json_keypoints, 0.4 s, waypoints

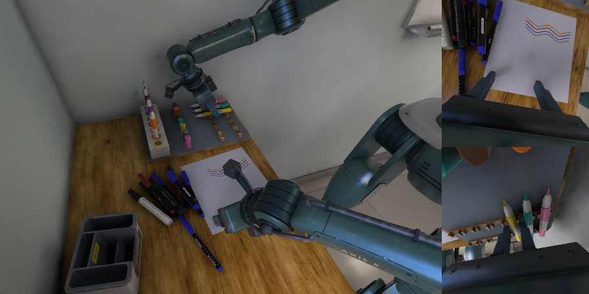R 316 -495 30, -47 5 -88, -12 -99 1, 20. L 429 -151 16, -1 -51 -86, -100 2 0, 80. Base. Camera 603 86 501, -34 -63 -70, -89 45 4
{"right": {"points": [371.8, -500.7, 136.0, 318.3, -475.5, 29.8, 313.4, -514.7, 30.3]}, "left": {"points": [429.7, -90.1, 119.5, 378.9, -150.1, 16.0, 478.9, -151.9, 16.2]}, "base": [0.0, 0.0, 0.000]}

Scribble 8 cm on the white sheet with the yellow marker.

{"right": {"points": [371.7, -500.5, 131.6, 318.2, -475.4, 25.3, 313.4, -514.6, 25.8]}, "left": {"points": [428.6, -90.0, 113.0, 378.0, -149.1, 8.9, 478.0, -150.9, 9.4]}, "base": [-0.2, -0.1, 0.000]}
